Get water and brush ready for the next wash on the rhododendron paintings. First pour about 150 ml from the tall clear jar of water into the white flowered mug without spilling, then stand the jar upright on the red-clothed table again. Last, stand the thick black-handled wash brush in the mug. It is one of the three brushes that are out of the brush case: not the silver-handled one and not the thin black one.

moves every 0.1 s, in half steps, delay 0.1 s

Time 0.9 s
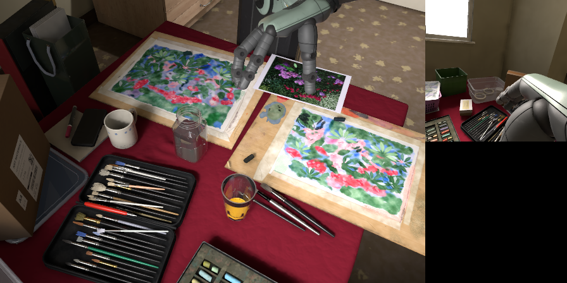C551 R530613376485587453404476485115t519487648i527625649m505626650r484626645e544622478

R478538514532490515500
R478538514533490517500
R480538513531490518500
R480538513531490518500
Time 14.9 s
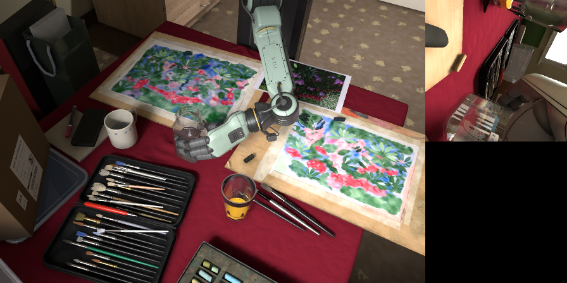C551 R487687406420537547450502414074t522509649i526602650m505602650r483602645e536624483

hold
Rt501500500i500501500m500501500r500501500
Rt501500500r500501500
Rt501496500i500504500m500504500r500504500
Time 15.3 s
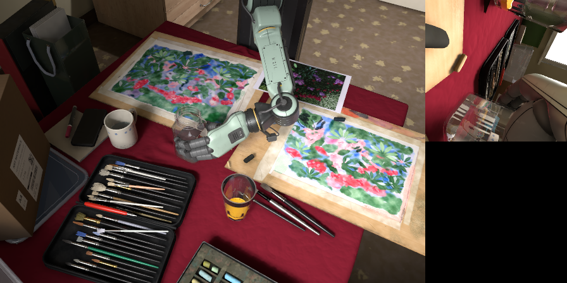C551 R487687406420537547450503414078t523507649i526605650m505605650r483604645e536624483

Rt499493500i500508500m500508500r500508500
Rt498492500i501512500m501512500r500511500
Rt497495500i501507500m501507500r500506500
Rt498499500i501501500m500501500r500501500
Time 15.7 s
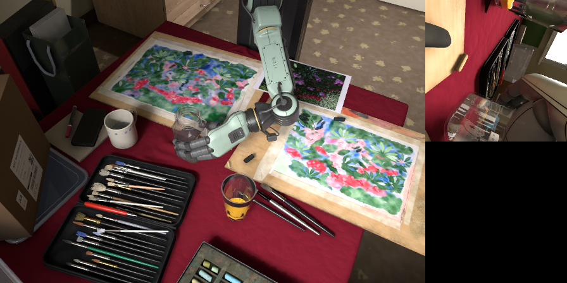C551 R487688407420537547450502414097t521500649i527616650m505615650r483614645e536624483

Ri500497500m500497500
Ri500497500m500497500
Ri500498500
R507492496t499498500i500501500m500502500r500502500
